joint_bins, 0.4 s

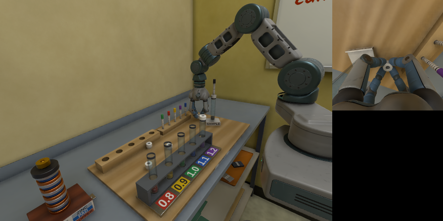R joints 64 -57 35 100 0 44 14, 538 -200 54, 0 0 -100, 94 -35 0, 17, tips 0 -17 156, 18 0 156, 0 19 157, -18 0 157. Torso joints 590. Base. Camera 131 575 424, 59 -72 -36, -78 -62 -6

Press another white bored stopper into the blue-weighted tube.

123 102 82 155 127 148 119 4 128 128 128 128 128 128 128 128 128 128 128 128 128 128 128 128
